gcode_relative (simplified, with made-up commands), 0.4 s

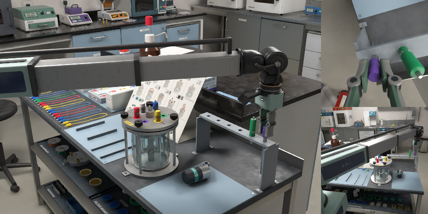R 882 -549 977, 0 0 -100, 22 97 0, 18. Base. Camera -18 -1214 1501, 55 75 -38, 80 -60 -2

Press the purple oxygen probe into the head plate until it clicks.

G91 G1 X0.4 Y-0.2 Z86.7 A0.0 B0.0 C0.0 S0.0
